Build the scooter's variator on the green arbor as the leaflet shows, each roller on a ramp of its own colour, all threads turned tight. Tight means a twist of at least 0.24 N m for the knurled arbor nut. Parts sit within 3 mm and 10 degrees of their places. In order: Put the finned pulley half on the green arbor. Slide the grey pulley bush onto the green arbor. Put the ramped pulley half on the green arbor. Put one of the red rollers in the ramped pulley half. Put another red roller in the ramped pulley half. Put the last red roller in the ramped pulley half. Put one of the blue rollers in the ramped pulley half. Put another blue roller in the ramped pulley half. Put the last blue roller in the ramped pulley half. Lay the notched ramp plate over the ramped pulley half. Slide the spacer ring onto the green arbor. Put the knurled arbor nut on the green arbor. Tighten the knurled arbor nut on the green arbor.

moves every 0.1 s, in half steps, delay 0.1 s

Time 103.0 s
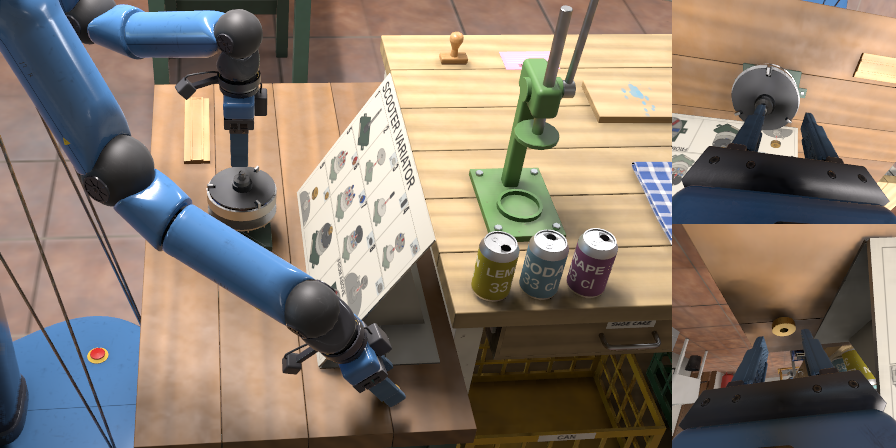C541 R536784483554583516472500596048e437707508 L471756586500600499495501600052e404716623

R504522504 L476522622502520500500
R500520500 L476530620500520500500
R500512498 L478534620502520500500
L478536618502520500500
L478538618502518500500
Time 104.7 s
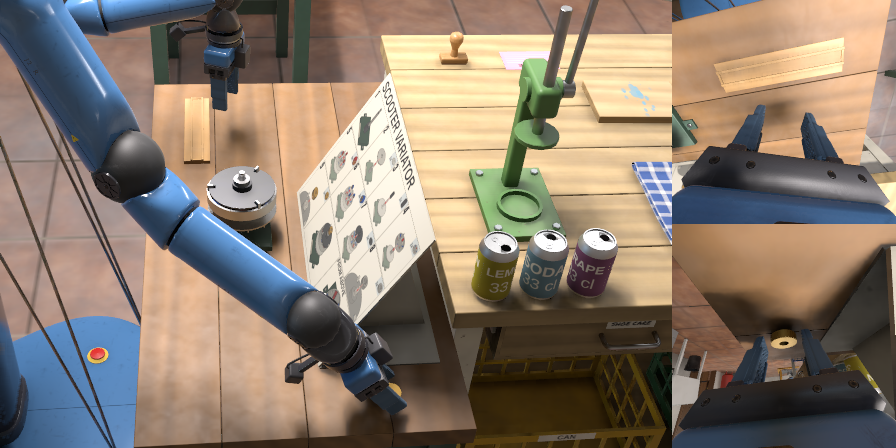C541 R537789483554583516472500596048e441704506 L460773647500600500525500597052e381719635

hold
R498500500500500500460
R498500500500500500467
hold
hold
R500486500
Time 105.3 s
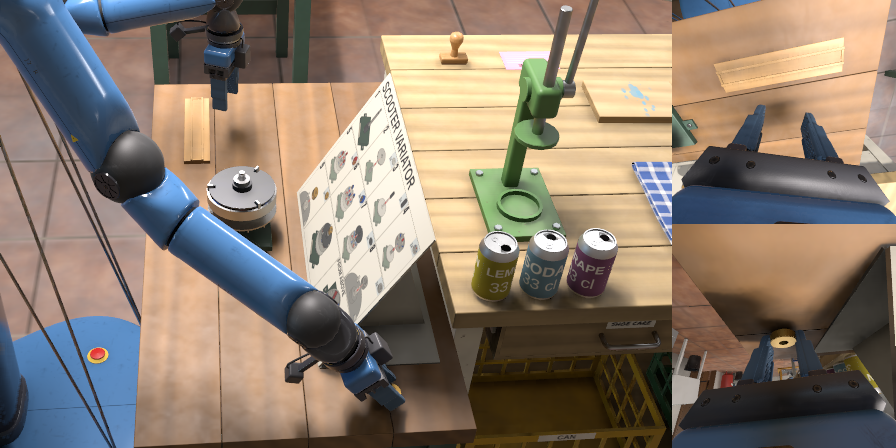C541 R536789483554582515472500596033e441704506 L460773647500600500525500597052e381719635

R498460500
R488432502
R472412504500502500500
R456404508
R434408518
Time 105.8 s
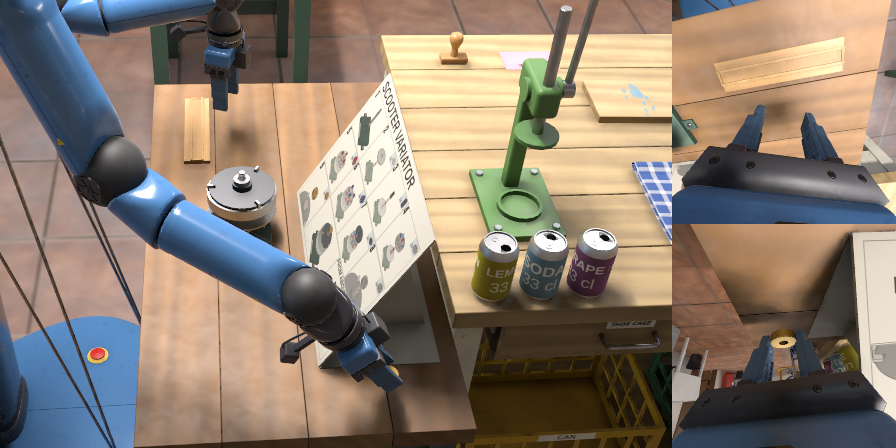C541 R534776484554583515473500596033e432710510 L460773647500600500525500597052e381719635

R414420534502502500500
R406436554
R406450570502502500500
R410464584
R416474596500502500500
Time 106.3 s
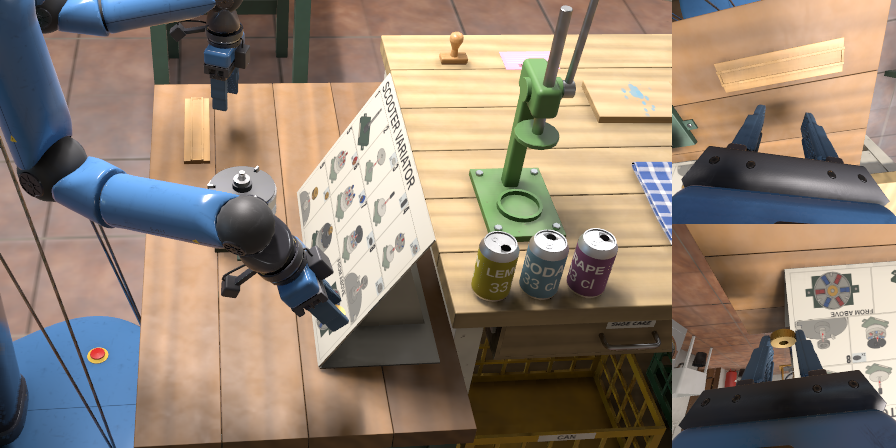C541 R511756495555583514475500597033e408718522 L460773647500600500525500597052e381719635

R424482604
R430486608502502500500
R438492612502502500500 L500498500
R444496618
R450498622502502498500
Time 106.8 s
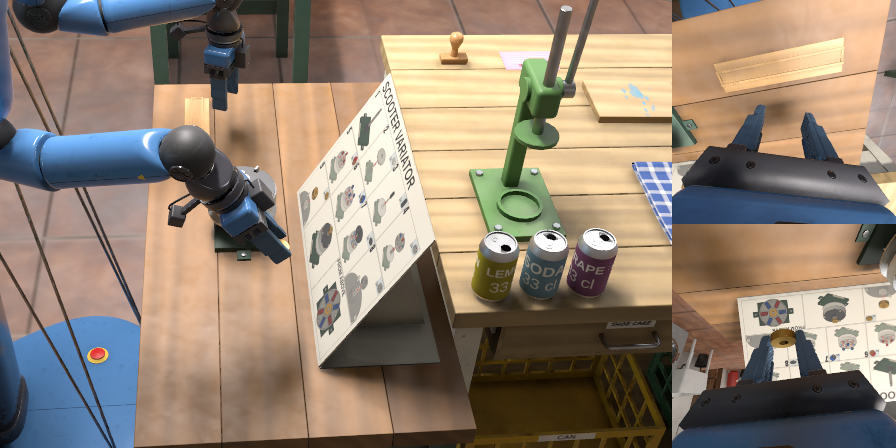C541 R492751520555583512478500597033e382718532 L460773647500600500525500597052e381719635

R454500622
R460504624502500500500
R466506624502500500500
R470512622
R476514612502500500500
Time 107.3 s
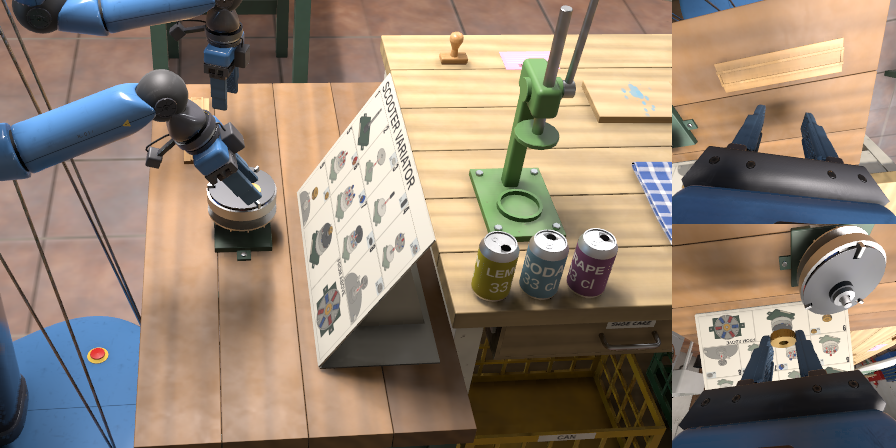C541 R479751552555583511480500598033e373716519 L460772647500600500525500597052e381719635

R484514584
R492514554500500502500
R496512530
R498510514
R498504506
